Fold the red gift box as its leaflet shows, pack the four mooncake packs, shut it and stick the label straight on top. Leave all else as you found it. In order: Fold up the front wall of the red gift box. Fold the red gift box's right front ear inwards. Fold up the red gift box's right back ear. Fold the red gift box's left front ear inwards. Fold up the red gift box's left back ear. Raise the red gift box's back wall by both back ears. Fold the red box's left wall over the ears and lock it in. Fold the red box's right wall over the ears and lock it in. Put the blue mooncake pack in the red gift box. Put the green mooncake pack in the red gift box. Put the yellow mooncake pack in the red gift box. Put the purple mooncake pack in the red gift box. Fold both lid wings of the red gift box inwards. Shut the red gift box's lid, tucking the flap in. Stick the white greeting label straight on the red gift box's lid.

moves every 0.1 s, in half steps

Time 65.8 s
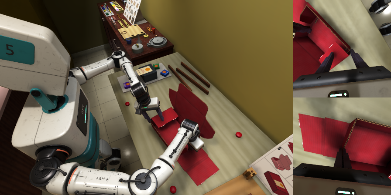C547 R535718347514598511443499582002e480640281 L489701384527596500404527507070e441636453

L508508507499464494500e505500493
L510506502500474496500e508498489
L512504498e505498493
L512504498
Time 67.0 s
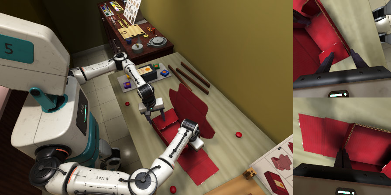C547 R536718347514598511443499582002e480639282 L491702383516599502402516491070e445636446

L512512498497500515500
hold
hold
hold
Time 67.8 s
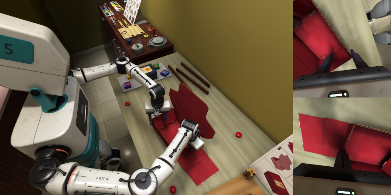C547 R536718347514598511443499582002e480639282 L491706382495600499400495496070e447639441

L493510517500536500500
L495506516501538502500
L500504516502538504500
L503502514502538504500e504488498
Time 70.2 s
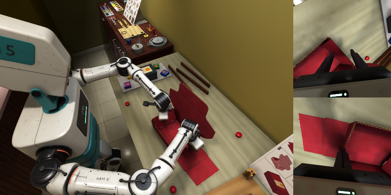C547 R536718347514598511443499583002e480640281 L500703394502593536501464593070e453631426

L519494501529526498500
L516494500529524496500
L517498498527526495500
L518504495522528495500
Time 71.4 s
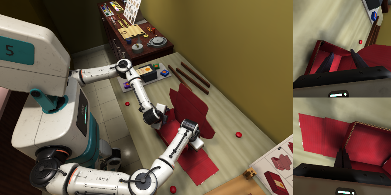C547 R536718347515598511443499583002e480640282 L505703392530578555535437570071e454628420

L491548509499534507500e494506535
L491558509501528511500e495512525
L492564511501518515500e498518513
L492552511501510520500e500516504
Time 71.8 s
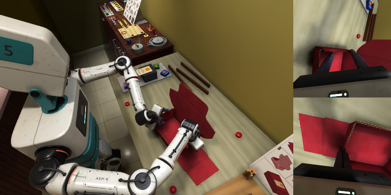C547 R536718347515598511443499583002e480640282 L504705393543573553546432557072e453627423

L490534512501504524500e501512502
L491520514504502525500
L491508514506502524500
L492506511503500519500
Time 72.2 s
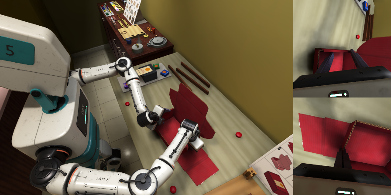C547 R536718347515598511443499583002e480640281 L504704393538573557551433553070e454627420

hold
hold
L496520509506502511500
L498532508509502513500
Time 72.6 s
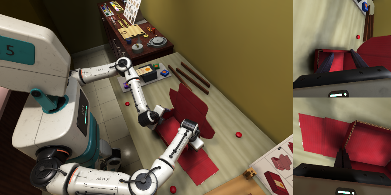C547 R536718347515598511443499582002e480640281 L504704393536574557553433552070e454627420

L499542507508498511500
L498550508503494510500
L498550508
hold
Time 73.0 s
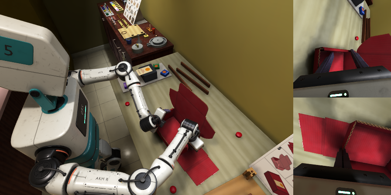C547 R536718347515598511443499582002e480640282 L504705393534569564552430549071e455629414

hold
hold
L497548506491496514500
L498550505490492512500
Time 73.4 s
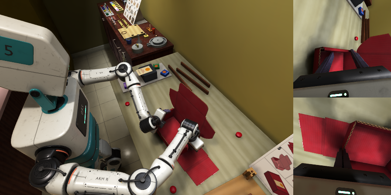C547 R536718347515598511443499582002e480640282 L504705393535568564551429548071e455630413

hold
hold
hold
hold
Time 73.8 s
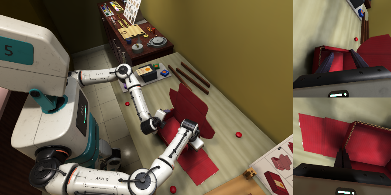C547 R536718347515598511443499582002e480640282 L504705393534567566549427549071e455631412

hold
hold
hold
hold
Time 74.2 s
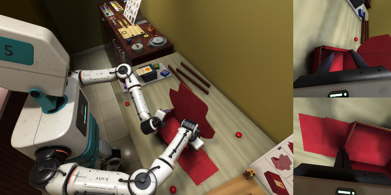C547 R536718347515598511443499582002e480640282 L504706393533567567549427548071e455631412

hold
R500528496498498501528 L497542506485496515500
R500518496 L499518503483486511500
R500506496 L501492502480478506494
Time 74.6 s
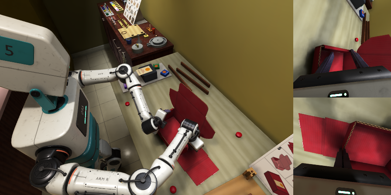C547 R536718347515598511443499582002e480640282 L504705393530569566548429552070e455631412

R500504496 L498486501471486502500
R498496496 L496486497464498496490e490472571
R498460492500496500500 L494490492461504496500e485472578
R497418490500494500500 L494492489462506493495
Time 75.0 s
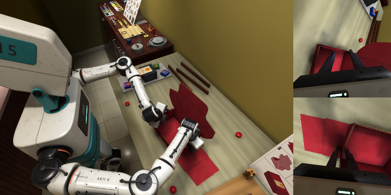C547 R535716347514599510442500582030e480638280 L504703393528580553544440567060e453626424

R499402480e499448480 L493492490464506492500e490494549
R502412470497502504500e497452481 L494492492465506494495e475498572
R512446446496516509500e497474486 L494490492464508492500
R523482424495528512470e496488484 L492490493464508492495
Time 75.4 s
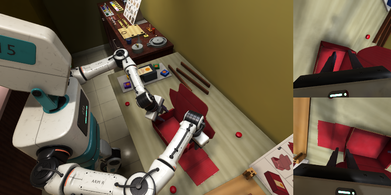C547 R536696339512599508445500583030e480629276 L502700391536590526545459580050e447625441

R528504417495532512500 L493490490465506494500
R530508416495534512500 L493490490467506493495
R527512415493534513500 L495488491467506493500
R528522417492532511500 L494488492465506494500
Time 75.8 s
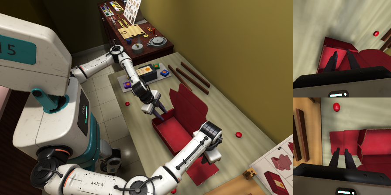C547 R542697320503600503467499595011e479629274 L501697389542591500547478586040e439628455

R530544425495522507500 L494486492465508494500
R531566434497512504500 L494492492468508492500
R533580442 L495526496481504494500
R529580453 L499556498
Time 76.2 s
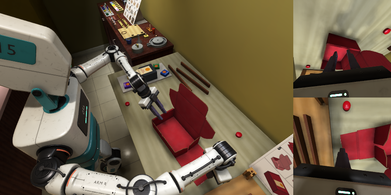C547 R549710306499600501478499598000e480636277 L500697387546586479550494586040e429634466

R517552473 L500546500
R509520491
hold
hold
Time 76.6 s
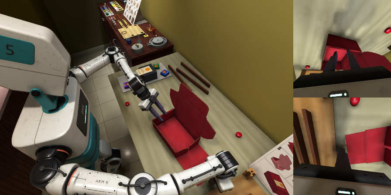C547 R551716302500600501478499598000e480640279 L500698387550584479550492586040e429635466

L495540503
hold
R505504502
R507504501
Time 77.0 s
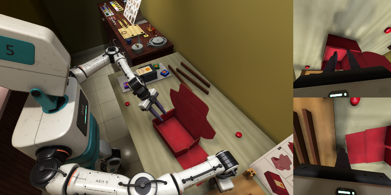C547 R551716302500600500478500598000e480640279 L500698387550584479550492586040e429635466

hold
hold
R504516503
R506526506498502501500
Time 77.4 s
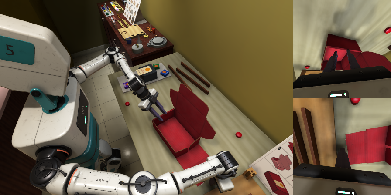C547 R551718302500600500479500598000e480641280 L500698387550584479550492586040e429635466

R503522510
R498512513
R493510517
R491510521
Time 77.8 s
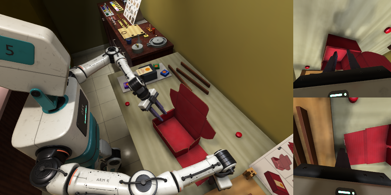C547 R551719304501600499479501598000e480642281 L500698387550584479550492586040e429635466

R493508517
R497504511502498504500
R498496510502496504500
R497486511502494504500
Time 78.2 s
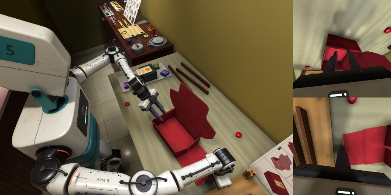C547 R550718304500600499478501597000e480641281 L500698387550584479550492586040e429635466

R496476514503492501500e501480488
R496470518503492501500e501478488
R493466524502490504500e500478496
R489464531502488504500 Le502508499
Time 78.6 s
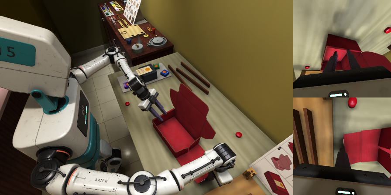C547 R549711306500600498471502596000e480637279 L500698387550584479550491586040e429636466

R484460538504486503500e500476491
R481466544504486503500
R478486552504486503500
R472506558504484503500
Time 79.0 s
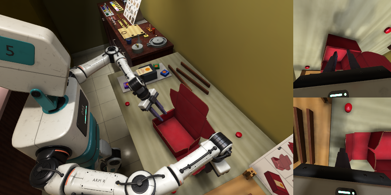C547 R545704314500600499462501592000e480632278 L500698387550584479550492586040e429634466

R468530555513478507500
R474540536519476510500
R485556519516484509500
R497566506
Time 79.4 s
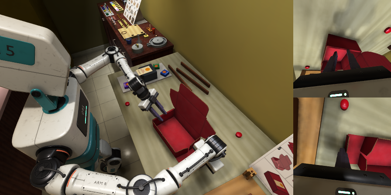C547 R541711320495599509450490586000e480637277 L500698387550584479550492586040e429634466

R501560502494500497500
R501568502480500492500
R497568504481500494500
R495568507488500499500
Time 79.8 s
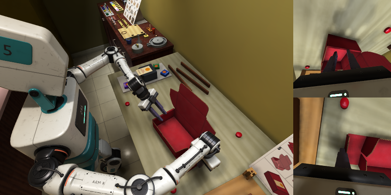C547 R541711321502600503450499587000e480637277 L500698387551584479550491586040e429635466

R496566505
R497562504
R497552504497500506500
R496542505500500509500
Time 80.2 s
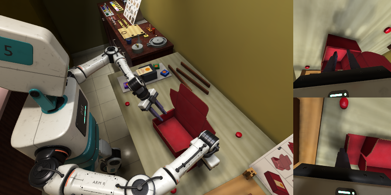C547 R540711321501600502450499587000e480637277 L500698387551584479550491586040e429635466

R493524513509500513500
R490508519518500517500 L495540503
R489504522515500515500
Re501516511
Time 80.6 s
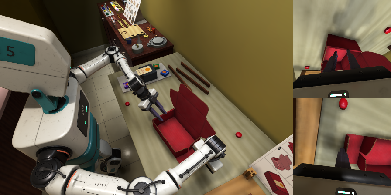C547 R540711321495599510451489586000e480638276 L500698387550584480550491586040e429634466

Re498526510
R489506522506498506500e500528509
R488502524509498509540e498524510
R481486537521498514540
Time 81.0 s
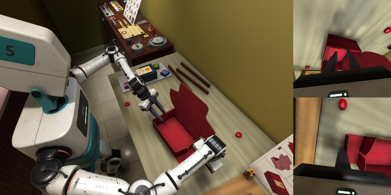C547 R540711321494599511451487586000e479643276 L500698387550584480550491586040e429634466

R476472549532498522540 L495540503497500511500
R479474550537494523540
R493490529532492522540
R502496512526490518530
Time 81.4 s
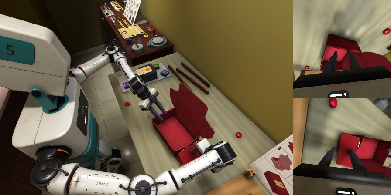C547 R536706329478592533451461578070e480644281 L500698388549585480549492587040e429634466

R502496508521490514500 L496540493
R498498505516492509500
hold
hold
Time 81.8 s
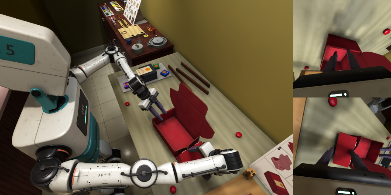C547 R535705329472587540450451572070e481641292 L500698388549585480549491587040e429634466

R504502500
R504504503 L496538493
R504504503
hold
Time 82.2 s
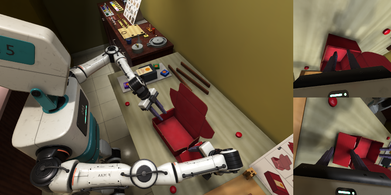C547 R535705329472587540450451572070e481641292 L500698388549585480549491587040e429634466

hold
R526508468486502491500
R547516434474506485500
R551526421469508480500
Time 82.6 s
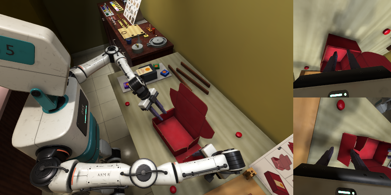C547 R540705323478592532449461577071e481640291 L500698388549585480549491587040e429634466

R546542425466510479500
R538576435465512480500
R521578471467506481500
R504548498471502484500
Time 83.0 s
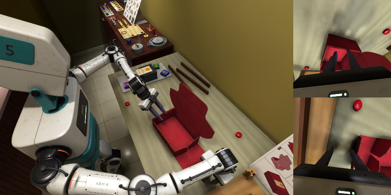C547 R547714311496599509449490586070e480644280 L500698388550585480549491587040e429634466

R492546515476502488500e496512484
R492542515483500493500
hold
hold
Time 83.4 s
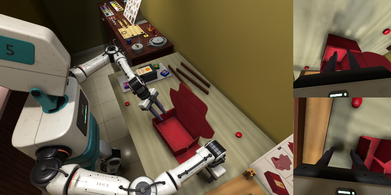C547 R545719313500600500449500586070e479645278 L500698388549585480549491587040e429634466

hold
R490506510501502502500
R480504517501504502500
R483496516505502504500
